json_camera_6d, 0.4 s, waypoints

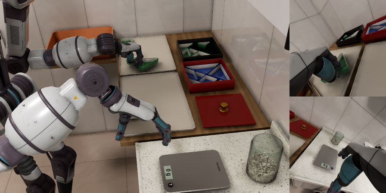R -8 123 968, 6 81 58, 99 1 -12, 119, tips 21 -14 152, 30 130 154, 6 130 154. L -41 -170 1656, 24 65 72, -60 69 -42, 0, tips 22 -50 153, 34 -67 155, 9 -68 154. Base. Camera 864, -6 -81 -58
{"right": {"position": [-0.008, 0.123, 0.968], "rotation": [0.100, -0.582, 0.807, 0.993, 0.008, -0.118], "gripper": 0.119, "thumb": [0.021, -0.014, 0.152], "index": [0.030, 0.130, 0.154], "middle": [0.006, 0.130, 0.154]}, "left": {"position": [-0.041, -0.170, 1.656], "rotation": [0.766, 0.333, -0.549, -0.597, 0.685, -0.417], "gripper": 0.000, "thumb": [0.022, -0.050, 0.153], "index": [0.034, -0.067, 0.155], "middle": [0.009, -0.068, 0.154]}, "base": [0.000, 0.000, 0.000]}

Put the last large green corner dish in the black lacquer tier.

{"right": {"position": [-0.009, 0.124, 0.968], "rotation": [0.100, -0.582, 0.807, 0.993, 0.009, -0.117], "gripper": 0.119, "thumb": [0.021, -0.014, 0.152], "index": [0.030, 0.130, 0.154], "middle": [0.006, 0.130, 0.155]}, "left": {"position": [-0.024, -0.235, 1.623], "rotation": [0.704, 0.379, -0.600, -0.664, 0.652, -0.366], "gripper": 0.000, "thumb": [0.024, -0.073, 0.143], "index": [0.031, -0.055, 0.150], "middle": [0.008, -0.057, 0.148]}, "base": [0.000, 0.000, 0.000]}
